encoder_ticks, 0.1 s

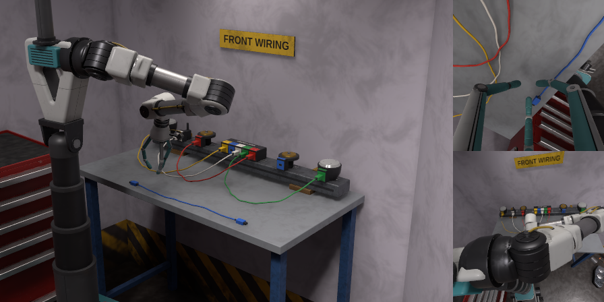R joints 57 64 -101 140 44 -62 -86, 352 -140 76, 11 25 -96, -98 18 -6, 39, tips 0 -26 200, 23 13 199, -22 13 199. Torso joints 527. Base. Camera -1344 -1517 885, 81 50 -32, 52 -85 0
2701,2776,898,3639,2548,1343,1072,39,0,-26,200,23,13,199,-22,13,199,527,0,0,2048

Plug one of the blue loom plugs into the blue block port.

2681,2719,859,3645,2509,1335,1021,39,0,-26,200,22,13,200,-21,13,199,527,0,0,2048
